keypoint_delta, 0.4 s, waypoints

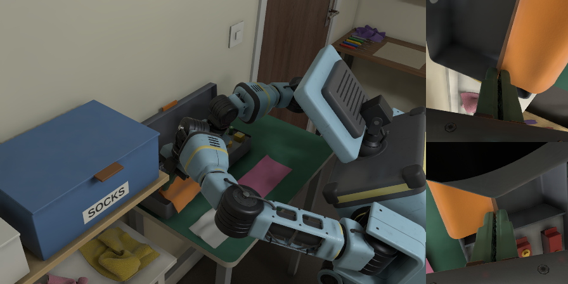R 13 880 1128, -27 96 8, -78 -27 57, 2. L -98 878 976, -39 91 -11, 77 26 -59, 2. Base. Camera 966, 3 59 81, 100 -6 0

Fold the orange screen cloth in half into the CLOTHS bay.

R477514517510502493502502499 L477514518510502491502502497 B500500500
